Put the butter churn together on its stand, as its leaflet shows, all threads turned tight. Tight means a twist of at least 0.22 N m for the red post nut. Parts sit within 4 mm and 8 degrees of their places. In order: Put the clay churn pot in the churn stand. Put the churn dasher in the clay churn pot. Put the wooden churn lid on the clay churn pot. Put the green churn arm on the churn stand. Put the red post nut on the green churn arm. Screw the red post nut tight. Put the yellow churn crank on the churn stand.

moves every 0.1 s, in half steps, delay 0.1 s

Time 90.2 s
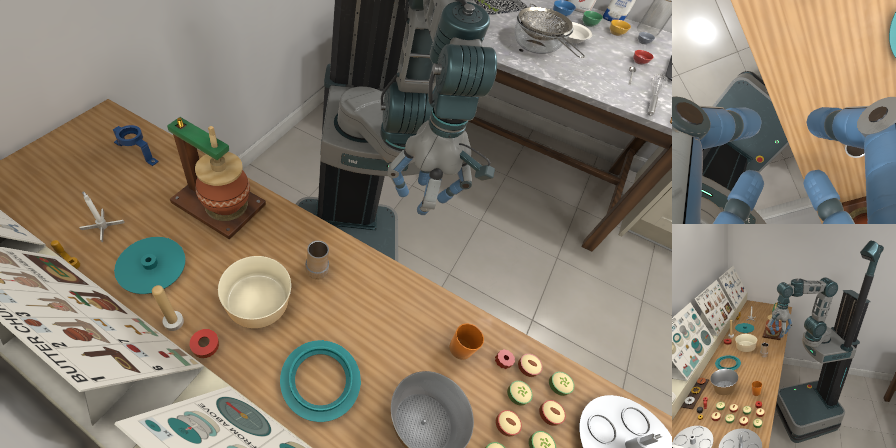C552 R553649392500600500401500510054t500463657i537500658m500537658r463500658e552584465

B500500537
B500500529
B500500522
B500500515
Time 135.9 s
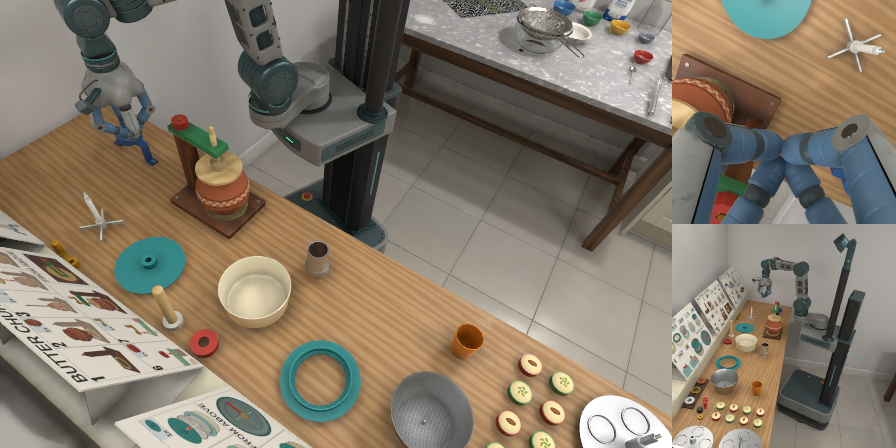C552 R393660429500600501428500569003t500488652i509500651m500511652r491500651e447587470

R425544417488424510500t500491504i510500505m500508504r490500505
R425544417482424518500t500499501i500500501m500499500r500500501
R423548416480426523500t500498502i507500503m500507503r493500503
R423558416477432529500
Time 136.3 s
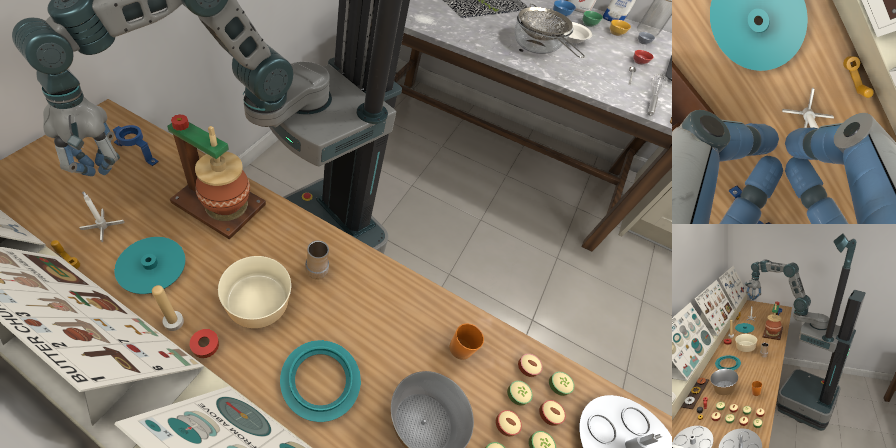C552 R377669411494599492402496521015t500481656i515500655m500515655r485500655e433594462

R427572422474442530500
R442590436474460530500
R457608455476476526500i501500501
R476618475480486519500
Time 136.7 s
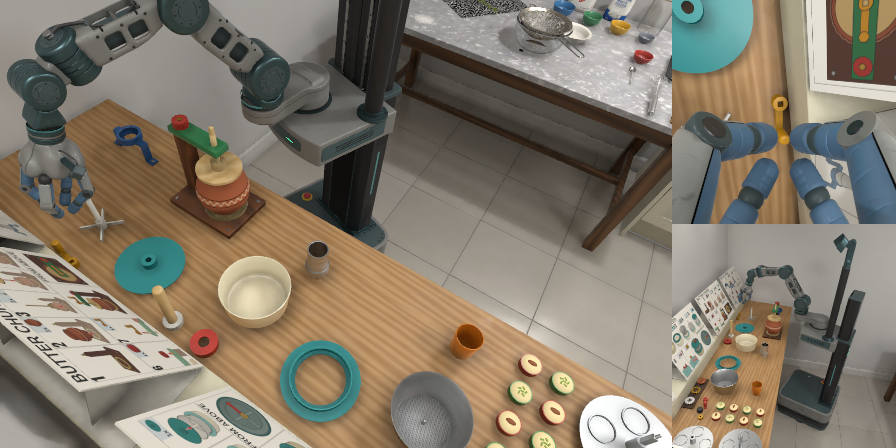C552 R363685395481594472403477488021t500480658i520500657m500520657r480500657e425601458

R489616490486494511500
R496600500
R499582502496500503500
R501558503
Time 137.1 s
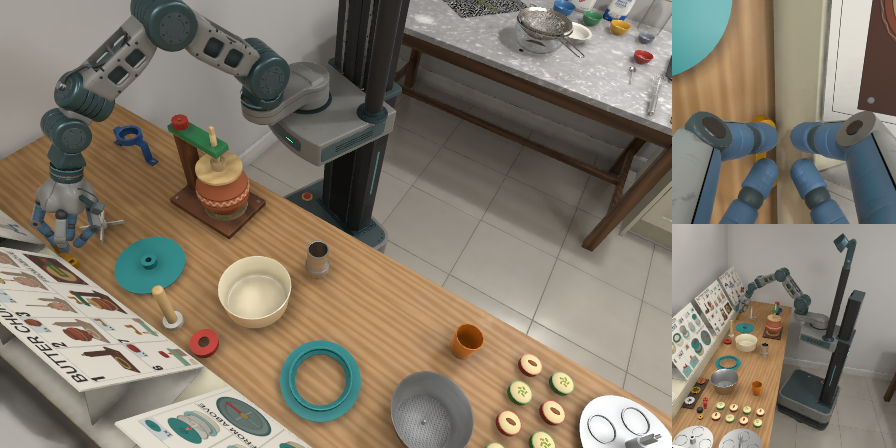C552 R361708392477590464406470485021t500480658i521500658m500521657r480500657e420608455

R501536503
hold
R502506501
hold
